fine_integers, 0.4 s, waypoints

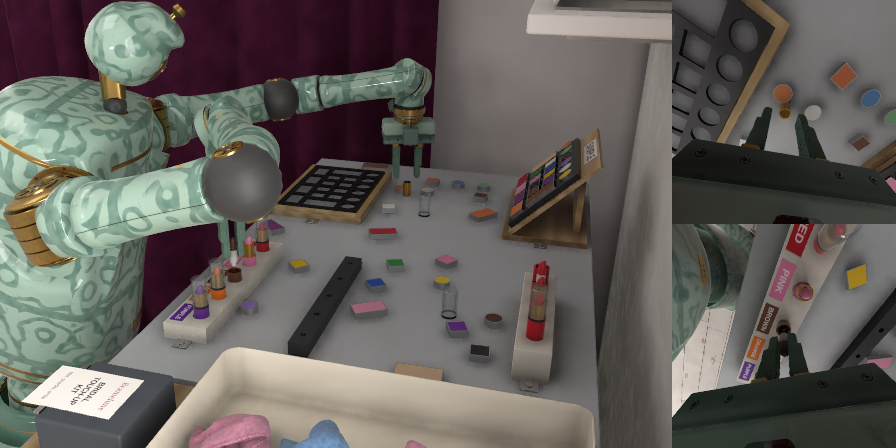R 358 -70 84, 1 0 -100, 94 35 1, 12. L 684 401 56, 0 2 -100, 100 7 1, 34. Base. Camera 533 -1159 590, -1 92 -39, 100 1 0
35821,-6977,8365,17898,25769,108,1212,68378,40143,5622,-21365,-22865,-292,3395,0,0,0

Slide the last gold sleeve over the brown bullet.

35845,-6753,7397,17899,25771,103,983,68620,40026,3580,-21437,-22905,-280,3395,18,-69,12
